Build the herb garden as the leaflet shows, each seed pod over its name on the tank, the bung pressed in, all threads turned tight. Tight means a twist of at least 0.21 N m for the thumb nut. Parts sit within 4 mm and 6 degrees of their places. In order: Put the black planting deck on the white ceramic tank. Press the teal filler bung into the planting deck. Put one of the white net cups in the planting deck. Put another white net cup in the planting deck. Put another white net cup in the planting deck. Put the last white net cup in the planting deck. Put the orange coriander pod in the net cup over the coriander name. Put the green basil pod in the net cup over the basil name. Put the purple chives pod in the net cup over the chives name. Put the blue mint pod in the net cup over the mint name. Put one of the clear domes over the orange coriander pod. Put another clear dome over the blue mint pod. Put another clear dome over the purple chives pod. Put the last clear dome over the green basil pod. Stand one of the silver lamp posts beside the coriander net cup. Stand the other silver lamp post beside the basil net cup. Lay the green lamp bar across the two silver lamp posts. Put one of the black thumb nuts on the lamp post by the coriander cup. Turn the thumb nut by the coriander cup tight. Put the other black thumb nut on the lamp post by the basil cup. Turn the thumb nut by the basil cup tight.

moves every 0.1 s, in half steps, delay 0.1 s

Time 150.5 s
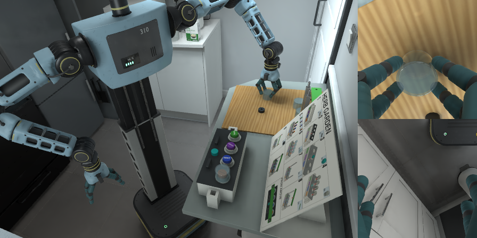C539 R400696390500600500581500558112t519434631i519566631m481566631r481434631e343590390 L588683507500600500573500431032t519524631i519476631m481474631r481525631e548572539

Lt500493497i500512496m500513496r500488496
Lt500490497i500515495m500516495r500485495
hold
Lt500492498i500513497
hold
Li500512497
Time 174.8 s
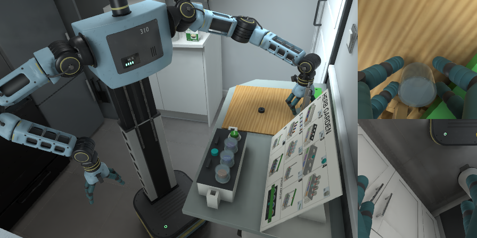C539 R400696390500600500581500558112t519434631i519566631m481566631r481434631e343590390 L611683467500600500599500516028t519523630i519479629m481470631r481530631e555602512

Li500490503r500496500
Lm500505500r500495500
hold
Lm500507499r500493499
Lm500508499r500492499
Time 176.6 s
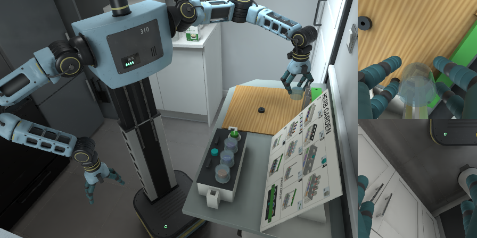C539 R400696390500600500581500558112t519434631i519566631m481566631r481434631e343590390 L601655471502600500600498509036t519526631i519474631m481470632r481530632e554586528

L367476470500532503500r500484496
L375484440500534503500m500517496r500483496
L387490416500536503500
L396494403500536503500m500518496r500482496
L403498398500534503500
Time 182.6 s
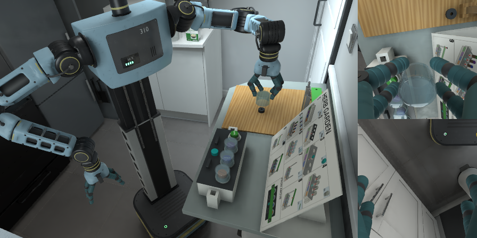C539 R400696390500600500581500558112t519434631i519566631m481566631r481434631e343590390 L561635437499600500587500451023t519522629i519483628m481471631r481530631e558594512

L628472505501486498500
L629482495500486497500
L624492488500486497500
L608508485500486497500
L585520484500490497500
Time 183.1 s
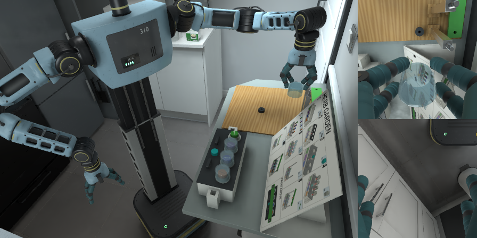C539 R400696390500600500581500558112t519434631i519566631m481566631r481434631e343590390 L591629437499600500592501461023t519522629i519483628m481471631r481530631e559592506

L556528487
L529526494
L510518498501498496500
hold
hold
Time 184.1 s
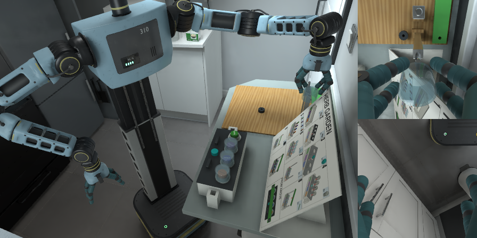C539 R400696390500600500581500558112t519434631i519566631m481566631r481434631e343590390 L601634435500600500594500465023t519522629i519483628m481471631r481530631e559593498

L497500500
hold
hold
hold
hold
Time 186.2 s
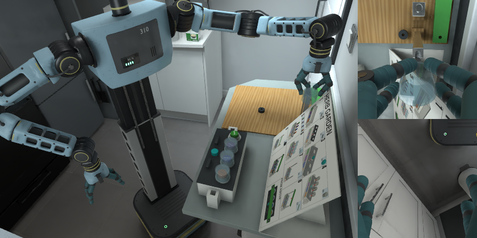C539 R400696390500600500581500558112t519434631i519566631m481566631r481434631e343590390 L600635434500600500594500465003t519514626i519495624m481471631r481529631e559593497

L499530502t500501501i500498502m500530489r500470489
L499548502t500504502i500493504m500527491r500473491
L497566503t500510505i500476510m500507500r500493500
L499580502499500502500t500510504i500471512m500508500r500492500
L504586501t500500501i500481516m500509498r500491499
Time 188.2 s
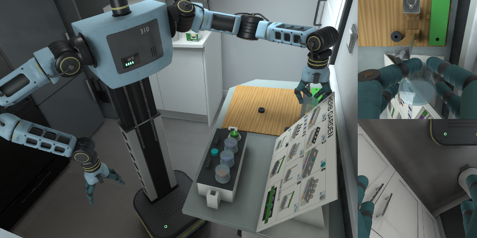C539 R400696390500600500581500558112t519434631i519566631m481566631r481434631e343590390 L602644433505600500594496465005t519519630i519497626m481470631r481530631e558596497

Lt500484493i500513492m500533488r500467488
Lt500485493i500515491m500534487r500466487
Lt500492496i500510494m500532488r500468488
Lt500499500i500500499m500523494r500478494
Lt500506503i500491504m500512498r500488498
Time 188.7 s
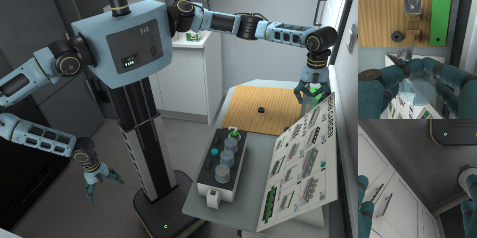C539 R400696390500600500581500558112t519434631i519566631m481566631r481434631e343590390 L601644433504600500594496465000t519511627i519500624m481471631r481529631e558596498

Lt500510503i500485505m500505499r500495499
Li500487505
Lt500500499i500497502m500515497r500485497
Lt500488495i500510495m500528491r500473491
Lt500483493i500520489m500535487r500466487
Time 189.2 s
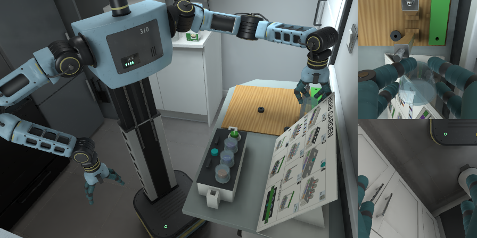C539 R400696390500600500581500558112t519434631i519566631m481566631r481434631e343590390 L601644433504600500594496465010t519518629i519492627m481470631r481530631e558596498

Lr500466487
Lt500494498i500509495m500532488r500468489
Lt500501501i500501500m500522493r500478494
Lt500507503i500491504m500512497r500488497
Lt500511504i500485506m500505499r500495499
Lt500507502i500489504m500508498r500492498
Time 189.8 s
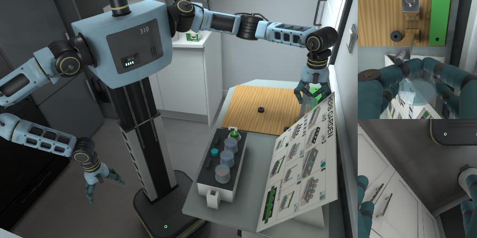C539 R400696390500600500581500558112t519434631i519566631m481566631r481434631e343590390 L602644433504600500594496465000t519513628i519498625m481471631r481530631e558596498

Lt500495498i500503498m500521494r500479494
Lt500484493i500519489m500533488r500467488
Lt500484493i500521488m500534487r500466487
Lt500491496i500514492m500534487
Lt500498499i500505498m500527491r500473491
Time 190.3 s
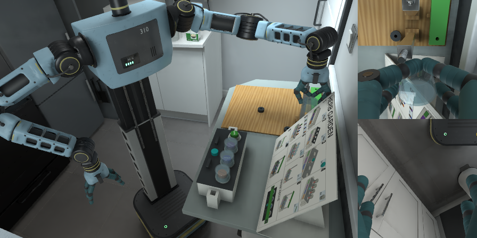C539 R400696390500600500581500558112t519434631i519566631m481566631r481434631e343590390 L601644433504600500594496465000t519510626i519499623m481471631r481529631e558596498

Lt500504502i500496503m500517496r500483496
Lt500510504i500487506m500507499r500494499
Lt500510503i500486505m500505499r500495499
Lt500501501i500497501m500515497r500485497
Lt500489496i500513493m500527491r500473492
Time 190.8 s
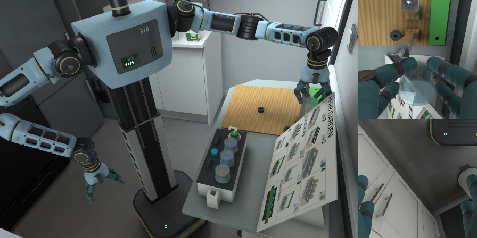C539 R400696390500600500581500558112t519434631i519566631m481566631r481434631e343590390 L602644433504600500594496465011t519519630i519492628m481470631r481530631e558596498

Lt500483493i500522488m500535487r500466487
Lr500466487
Lt500494497i500509495m500532488r500468488
Lt500501500i500499500m500522493r500478493
Lt500507502i500491504m500512497r500488497
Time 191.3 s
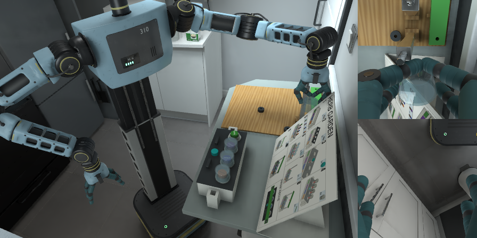C539 R400696390500600500581500558112t519434631i519566631m481566631r481434631e343590390 L602644433504600500594496465000t519511627i519500624m481471631r481529631e558596498

Lt500511504i500485506m500505499r500495499
Lt500507503i500489505m500508499r500492499
Lt500495499i500505498m500521495r500479495
Lt500484493i500520489m500533488r500467488
Lt500484493i500522488m500534487r500466487
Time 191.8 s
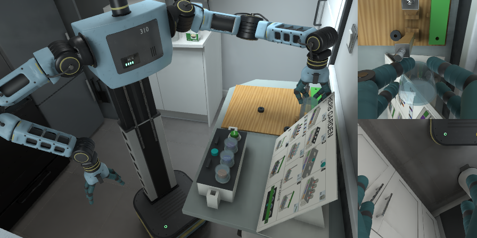C539 R400696390500600500581500558112t519434631i519566631m481566631r481434631e343590390 L601644433504600500594496465007t519516629i519492627m481471631r481530631e558596498

Lt500491496i500514492r500466487
Lt500498499i500505498m500527491r500473491
Lt500504502i500496502m500517496r500483496
Lt500511504i500487506m500507499r500493499
Li500486505m500505499r500495499
Lt500501500i500498501m500516496r500484497
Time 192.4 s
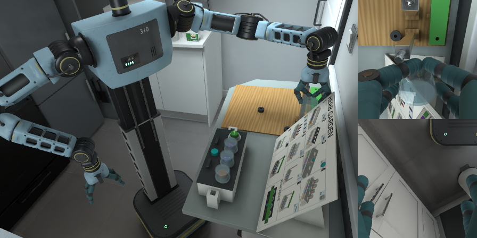C539 R400696390500600500581500558112t519434631i519566631m481566631r481434631e343590390 L602644433504600500594496465002t519515628i519496626m481470631r481530631e558596498

Lt500488495i500514492m500529490r500472491
Lt500483492i500522487m500535486r500465487
Lt500487495i500518490r500466487
Lt500495498i500507496m500530489r500470489
Lt500502501i500498501m500520494r500480494
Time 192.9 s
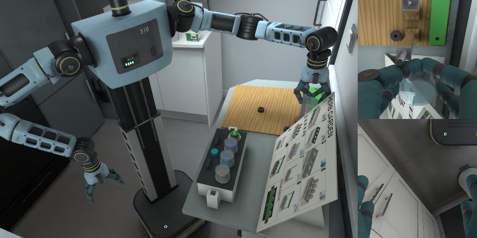C539 R400696390500600500581500558112t519434631i519566631m481566631r481434631e343590390 L601644433504600500594496465000t519510626i519500623m481471631r481529631e558596498

Lt500509503i500489505m500510498r500490498
Lt500511504i500485506m500505499r500495499
Lt500505502i500492504m500511498r500489498
Lt500492497i500508496m500523493r500476493
Lt500483492i500523487m500534487r500465487
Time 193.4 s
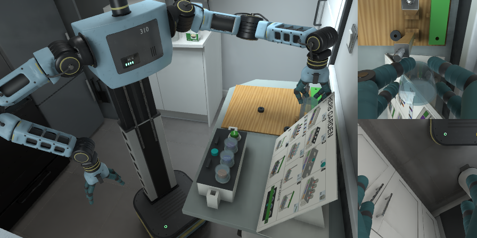C539 R400696390500600500581500558112t519434631i519566631m481566631r481434631e343590390 L602644433504600500594496465015t519520630i519489628m481470631r481530631e558596498

Li500521488m500534487
Lt500492497i500513493
Lt500499500i500503499m500525492r500475492
Lt500505503i500494503m500515497r500485497
Lt500511504i500485506m500505499r500495499
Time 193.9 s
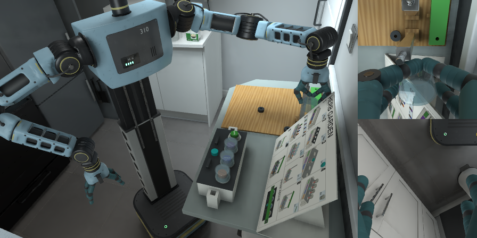C539 R400696390500600500581500558112t519434631i519566631m481566631r481434631e343590390 L602644433504600500594496465000t519511627i519499624m481471631r481529631e558596498

hold
Lt500499500i500500499m500518496r500483496
Lt500487494i500517491m500530490r500470490
Lt500483493i500523487m500535487r500466487
Li500517491r500466487
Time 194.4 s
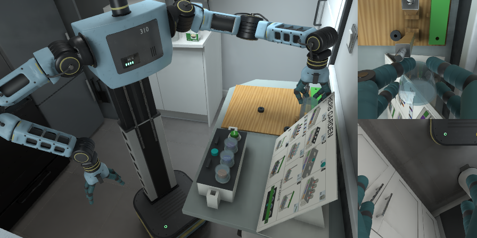C539 R400696390500600500581500558112t519434631i519566631m481566631r481434631e343590390 L601644433504600500594496465005t519515629i519494626m481471631r481530631e558596498

Lt500495498i500507496m500530489r500470489
Lt500502501i500498501m500520494r500479494
Lt500508503i500489505m500510498r500490498
Lt500511504i500485506m500505499r500495499
Lt500505502i500492504m500510498r500490498
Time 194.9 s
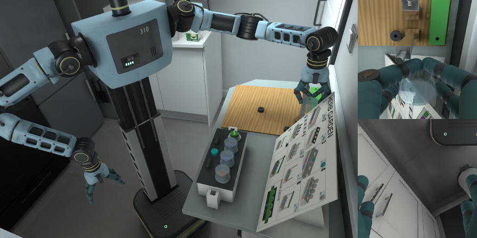C539 R400696390500600500581500558112t519434631i519566631m481566631r481434631e343590390 L602644433504600500594496465000t519512627i519499624m481471631r481530631e558596498

L497496503t500494498i500506497m500522494r500478494
L497492503t500488496i500515493m500526492r500474492
L500484503t500492497i500512494m500524493r500476493
L500476503t500498499i500505498m500522494r500478494
L499468502t500502500i500498501m500518495r500482495
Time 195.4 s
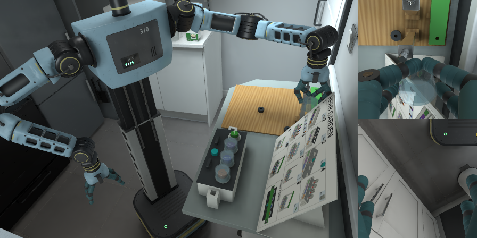C539 R400696390500600500581500558112t519434631i519566631m481566631r481434631e343590390 L601643433505600500594496465000t519511627i519499624m481471631r481530631e558595498

L497462503t500508503i500489505m500507499r500492499
L499454502t500507503i500490505
L499446502t500501501i500498502m500515497r500485497
L499442502t500494498i500507497m500520495r500481495
L497440503m500519495
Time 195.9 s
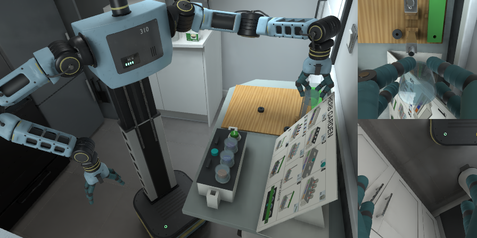C539 R400696390500600500581500558112t519434631i519566631m481566631r481434631e343590390 L602635433505600500594496465011t519518630i519491629m481470631r481530631e559593497

L497448503
L497456503t500499500i500502499
L499472502
hold
hold
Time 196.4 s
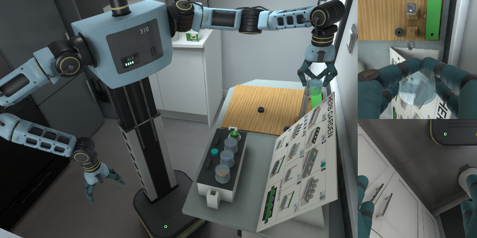C539 R400696390500600500581500558112t519434631i519566631m481566631r481434631e343590390 L602625433505600500594496465000t519512628i519498625m481471631r481530631e560589496

hold
hold
Li500499500
Li500499500m500518495
Li500501500
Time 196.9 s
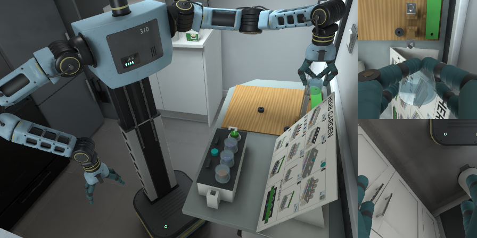C539 R400696390500600500581500558112t519434631i519566631m481566631r481434631e343590390 L602624433504600500594496465000t519512628i519497626m481471631r481530631e560589496

Li500501500
hold
hold
hold
hold
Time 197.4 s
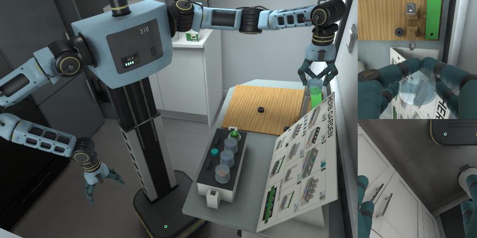C539 R400696390500600500581500558112t519434631i519566631m481566631r481434631e343590390 L602624433504600500594496465000t519512628i519497626m481471631r481530631e560589496

hold
hold
L492486501
L482476500
L452476498499502502500
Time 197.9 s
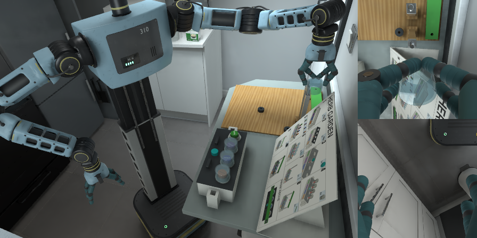C539 R400696390500600500581500558112t519434631i519566631m481566631r481434631e343590390 L601624433504600500594496465000t519512628i519497626m481471631r481530631e560589496

L419490496497506503500e501496533
L392514494495508506500
L379534493496508507500
L373550494495508509500
L375560492495508509500
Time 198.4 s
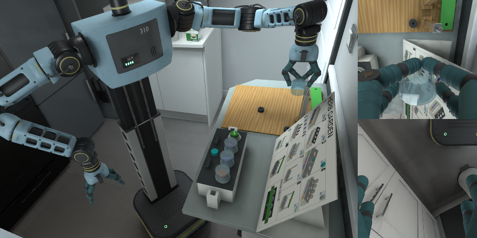C539 R400696390500600500581500558112t519434631i519566631m481566631r481434631e343590390 L585624432503600498592496462000t519512628i519497626m481471631r481530631e560590503

L377566492495508509500
L379570493495508509500
L382572493495506509500
L382574493495506509500
L385576493496506507500
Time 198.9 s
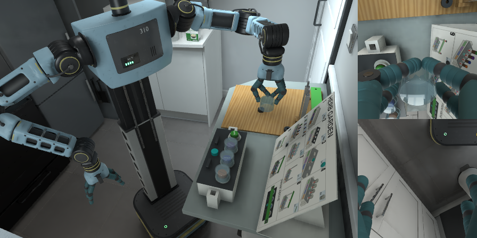C539 R400696390500600500581500558112t519434631i519566631m481566631r481434631e343590390 L562636430499600495590499457000t519512628i519497626m481471631r481530631e558595508

L390578493495508506500
L405572494495506506500
L422564496495506506500
L446550498
L466536500
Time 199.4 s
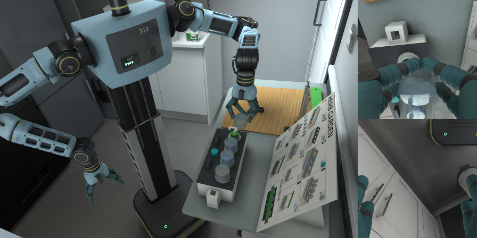C539 R400696390500600500581500558112t519434631i519566631m481566631r481434631e343590390 L538653428494599492588502453000t519512628i519497626m481471631r481530631e555602508

L483520501
hold
hold
hold
hold
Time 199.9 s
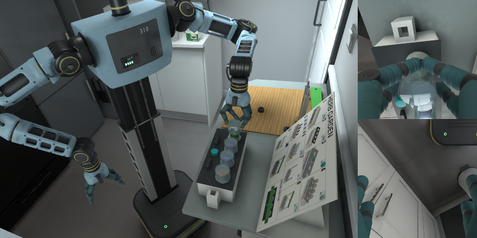C539 R400696390500600500581500558112t519434631i519566631m481566631r481434631e343590390 L534658428493599491588502452000t519512628i519497626m481471631r481530631e554604507

hold
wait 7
L499512502
L500524500
L500536500
L499540502
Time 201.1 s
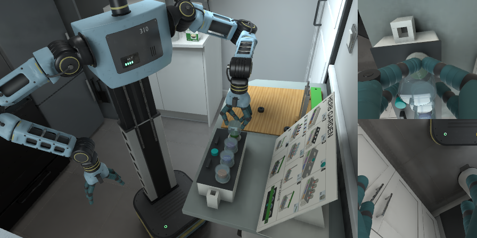C539 R400696390500600500581500558112t519434631i519566631m481566631r481434631e343590390 L534660428493599491588502452000t519512628i519497626m481471631r481530631e554605507

L499534502
L499524502
hold
L500506503
hold
